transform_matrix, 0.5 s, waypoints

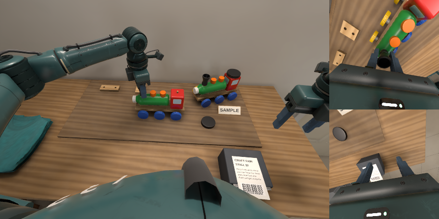R 402 -289 190, 1 0 -100, 1 -100 0, 67. L 536 181 120, 1 0 -100, -86 -50 -1, 30. Base. Head 10 49. Camera 106 14 528, 65 12 -75, 18 -98 0
right matrix: 1.000 0.007 0.008 0.402 0.007 -1.000 -0.004 -0.289 0.008 0.004 -1.000 0.190; gripper: 0.067
left matrix: 0.502 -0.865 0.013 0.536 -0.865 -0.502 -0.002 0.181 0.008 -0.010 -1.000 0.120; gripper: 0.030
base: 0.000 0.000 0.000
head: 0.178 0.851

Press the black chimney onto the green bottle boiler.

right matrix: 1.000 0.007 0.008 0.403 0.007 -1.000 -0.004 -0.289 0.008 0.004 -1.000 0.190
left matrix: 0.502 -0.865 0.014 0.536 -0.865 -0.502 -0.002 0.182 0.008 -0.011 -1.000 0.104; gripper: 0.000
head: 0.176 0.851
